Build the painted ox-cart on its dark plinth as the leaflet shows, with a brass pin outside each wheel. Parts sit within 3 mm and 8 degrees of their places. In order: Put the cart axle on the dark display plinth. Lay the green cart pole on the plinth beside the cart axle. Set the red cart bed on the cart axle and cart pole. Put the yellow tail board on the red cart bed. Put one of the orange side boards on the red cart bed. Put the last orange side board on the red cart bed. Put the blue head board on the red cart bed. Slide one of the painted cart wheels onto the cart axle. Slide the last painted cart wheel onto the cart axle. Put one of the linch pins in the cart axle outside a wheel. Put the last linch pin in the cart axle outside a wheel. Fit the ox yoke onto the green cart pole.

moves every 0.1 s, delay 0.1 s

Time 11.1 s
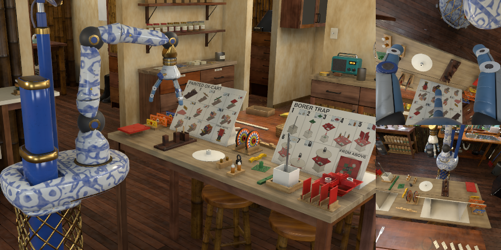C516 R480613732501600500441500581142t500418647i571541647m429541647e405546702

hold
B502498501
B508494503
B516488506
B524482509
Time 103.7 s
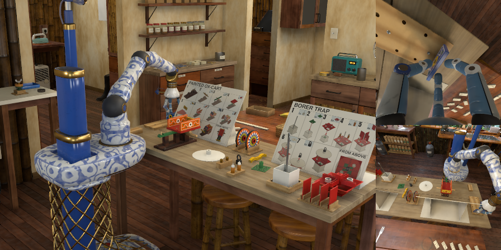C516 R478671897500600500571500570029t500477646i519512646m480511646e439585830

hold
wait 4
R499500500t500504500i497498500m504498500
R499501499499501500500
Rt500504500i497498500m504498500
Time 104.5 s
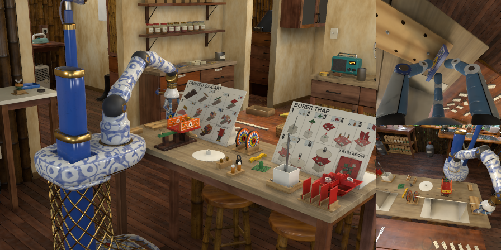C516 R477672897500600500571500570026t500479646i518511646m482510646e439585830

R500500500t500504500i496498500m504498500
Rt500504500i497498500m504498500
Rt500504500i496498500m504498500
Rt500504500i496498500m504498500
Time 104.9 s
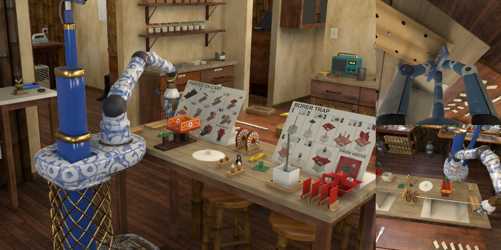C516 R477672897500600499572501570016t500484646i514509646m486508647e439586830

Rt500505500i496498500m504497500
Rt500499500i496497500m500499500
Ri496497500
Ri495496499m499500499
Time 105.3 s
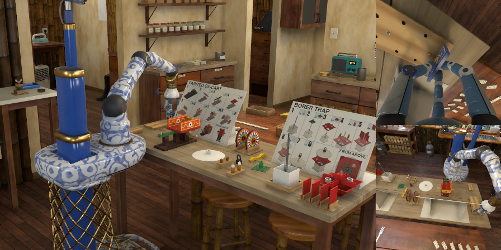C516 R477672897500600499572501570012t500485647i511507647m488507647e439586830

Rt500503499i499498499m502499499
Rt500507497i496497497m506496497
Rt500508496i495496496m508495496
Rt500507497
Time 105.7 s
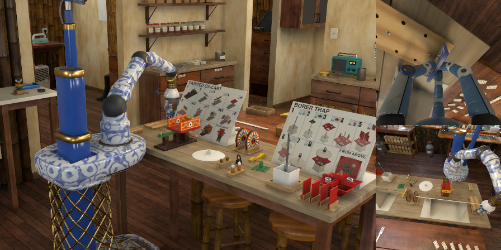C516 R477672897500600499572501570008t500486646i508506646m491506646e439586830

Rt500506498m503496498
Ri497495498
hold
R500499500
R500494500
R499487499
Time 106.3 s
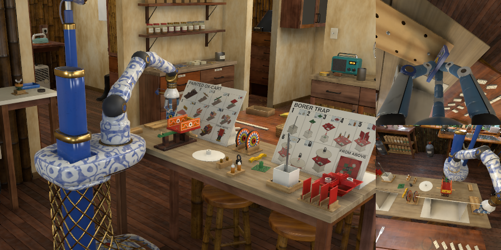C516 R477671897500600499572501570006t500486647i507506646m492506645e439586830

R494482493500499499500i498494497m501495498
R487479486500498500500
R478471477500497500500
R472465470500495500500i496496497m504497498
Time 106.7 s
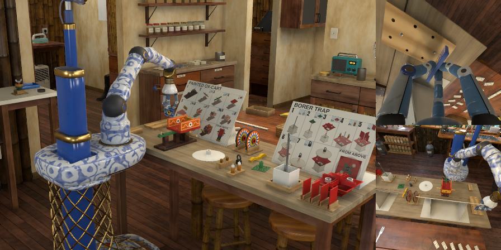C516 R474664893500600500570500571006t500485647i507505645m492505645e437579826

R467460465500494500500
R467460464499493500500
R469462465498493501500
R472465468498494501500
